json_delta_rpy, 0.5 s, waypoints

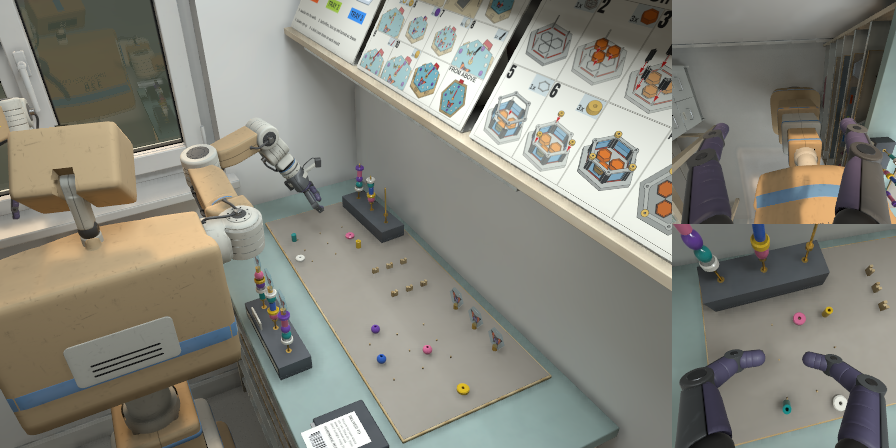R 378 -604 117, -14 -50 -85, -97 26 0, 39, tips 0 -28 130, 0 27 131. L 398 98 320, 0 0 -100, 0 -100 0, 126, tips 0 75 146, 0 -74 147. Base. Camera -953 -87 1001, 77 -32 -56, -42 -91 -5

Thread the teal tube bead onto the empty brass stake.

{"right": {"position": {"x": 11.1, "y": 83.1, "z": -59.1}, "rotation": {"roll": 0.1, "pitch": 0.1, "yaw": -19.9}, "index": {"index_x": 0.0, "index_y": 1.0, "index_z": -0.1}}, "left": {"position": {"x": 0.0, "y": -0.3, "z": 0.0}}}
